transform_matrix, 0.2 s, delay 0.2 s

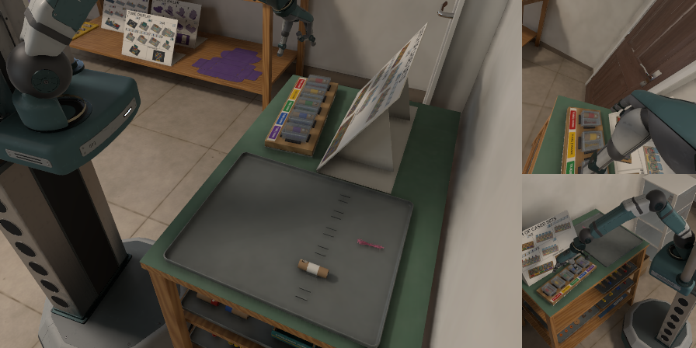R 457 521 189, 1 0 -100, 62 79 1, 72, tips 15 -12 123, 15 106 124, 7 44 75. Base. Camera 712 -540 694, -24 69 -68, 95 33 0
matrix: -0.785 0.619 0.008 0.457 0.619 0.785 0.002 0.521 -0.005 0.007 -1.000 0.189; gripper: 0.072; thumb: 0.015 -0.012 0.123; index: 0.015 0.106 0.124; middle: 0.007 0.044 0.075
base: 0.000 0.000 0.000

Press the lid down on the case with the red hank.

matrix: -0.785 0.619 0.000 0.443 0.619 0.785 -0.001 0.502 0.000 -0.001 -1.000 0.189; index: 0.016 0.105 0.124
